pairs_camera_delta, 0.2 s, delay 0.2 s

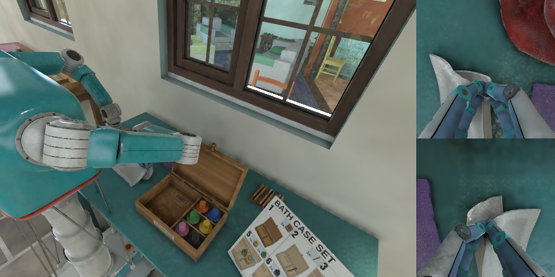R -296 135 995, -10 78 61, -98 2 -19, 3, tips 0 -4 124, 5 0 127, 0 12 122, -14 0 123. L -479 38 1096, -10 79 61, -17 -62 77, 5, tips 0 5 123, 5 0 124, 0 -13 122, -12 0 122. Base. Camera 811, 10 -78 -61

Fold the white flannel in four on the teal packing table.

R: position x=+12 y=+6 z=+28 rotation rx=+0.0 ry=+0.1 rz=+0.0 grip=-3 thumb thumb_x=+0 thumb_y=+25 thumb_z=-19 index index_x=-40 index_y=+0 index_z=-32 middle middle_x=+0 middle_y=-30 middle_z=-22 ring ring_x=+31 ring_y=+0 ring_z=-22 | L: position x=+11 y=+5 z=+29 rotation rx=+0.2 ry=+0.0 rz=+0.0 grip=-5 thumb thumb_x=+0 thumb_y=-22 thumb_z=-16 index index_x=-31 index_y=+0 index_z=-28 middle middle_x=+0 middle_y=+28 middle_z=-20 ring ring_x=+30 ring_y=+0 ring_z=-22 | base forward=+0 left=+0 turn_left=+0.0
